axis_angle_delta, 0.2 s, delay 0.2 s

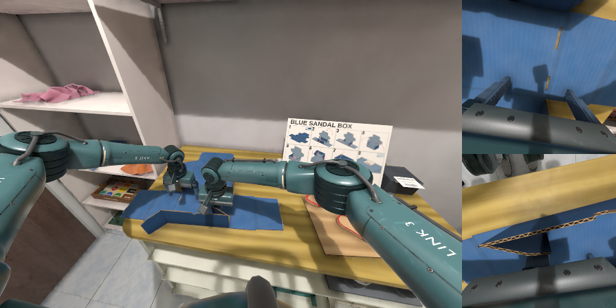R 447 113 33, 1 0 -100, -4 100 0, 0. L 521 282 15, 1 0 -100, -1 100 0, 110. Base. Head 9 35. Camera 115 13 540, 81 13 -58, 15 -99 0

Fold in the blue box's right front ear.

right position: 3.6 2.5 0.2; rotation: 0.00 0.00 1.00 1.5
left position: -0.3 0.4 -0.4; rotation: 0.07 -0.46 0.89 1.1; gripper: 7.0
base: 0.0 0.0 0.0
